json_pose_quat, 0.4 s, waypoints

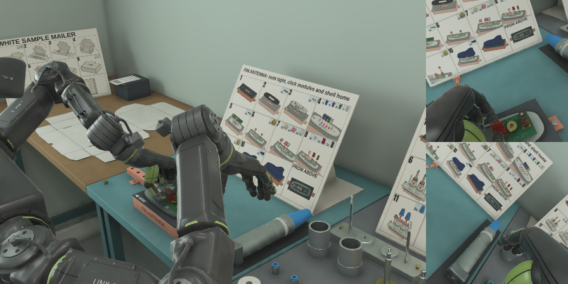R 410 -274 153, 0 1 -100, 98 18 1, 96, tips 15 -12 123, 21 106 124, 4 106 125, -13 107 122, -28 104 102. L 411 -18 57, 2 -31 -95, -100 -6 0, 2, tips 17 -34 106, 18 -57 108, 6 -45 63, -10 -43 56, -22 -42 51. Base. Camera -93 -928 641, 53 75 -40, 80 -59 -6
{"right": {"position": [0.410, -0.274, 0.153], "rotation": [0.001, -0.641, -0.767, -0.004], "gripper": 0.096, "thumb": [0.015, -0.012, 0.123], "index": [0.021, 0.106, 0.124], "middle": [0.004, 0.106, 0.125], "ring": [-0.013, 0.107, 0.122], "little": [-0.028, 0.104, 0.102]}, "left": {"position": [0.411, -0.018, 0.057], "rotation": [0.105, 0.718, -0.679, 0.115], "gripper": 0.002, "thumb": [0.017, -0.034, 0.106], "index": [0.018, -0.057, 0.108], "middle": [0.006, -0.045, 0.063], "ring": [-0.010, -0.043, 0.056], "little": [-0.022, -0.042, 0.051]}, "base": [0.000, 0.000, 0.000]}

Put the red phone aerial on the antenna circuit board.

{"right": {"position": [0.409, -0.274, 0.153]}, "left": {"position": [0.412, -0.018, 0.052], "rotation": [0.105, 0.717, -0.679, 0.114], "gripper": 0.000, "thumb": [0.018, -0.042, 0.103], "index": [0.020, -0.050, 0.104]}, "base": [0.001, 0.000, 0.000]}
